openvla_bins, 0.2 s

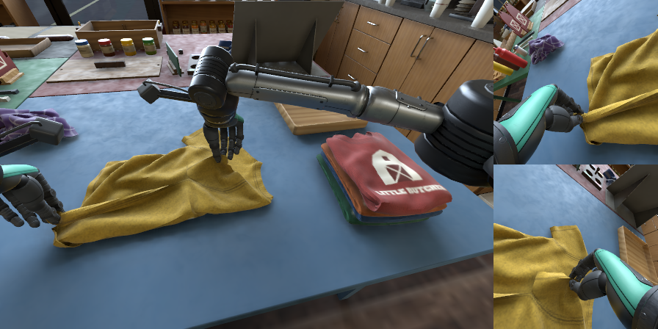R -66 -20 484, -3 82 58, 2 -58 82, 0, tips 15 40 123, 21 53 125, 5 53 124, -12 48 122, -27 51 109. L -349 90 375, 8 80 60, 59 45 -67, 0, tips 15 -40 125, 23 -51 126, 3 -50 125, -13 -47 122, -28 -48 110. Base. Head -6 30. Camera 377, 3 -70 -71

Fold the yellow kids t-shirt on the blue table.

128 129 129 130 127 127 0 128 128 128 128 128 128 128 128 128 128 128 128 128 128 128 128 129 129 129 127 127 0 128 128 128 128 128 128 128 128 128 128 128 128 128 128 128 128 128 128 128 128
